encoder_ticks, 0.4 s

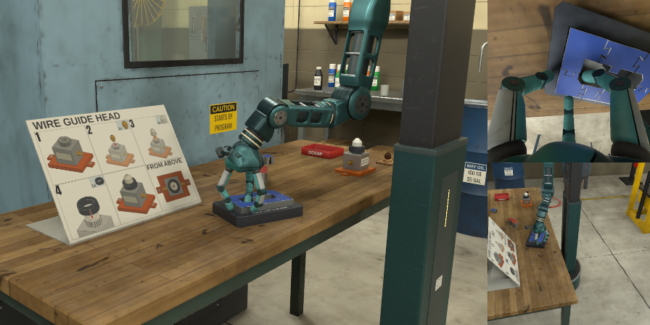R joints -73 3 92 -13 -58 -159, 212 362 46, 0 -1 -100, -57 -82 1, 52, tips 0 -35 152, 29 17 152, -29 17 152. Torso joints 842. Base. Camera -605 1354 460, 62 -75 -23, -77 -64 2
1216,2087,3093,1895,1390,242,52,0,-35,152,29,17,152,-29,17,152,842,0,0,2048

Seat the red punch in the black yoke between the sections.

1235,2068,3187,1887,1313,250,88,0,-52,152,45,26,153,-44,25,152,842,0,0,2048
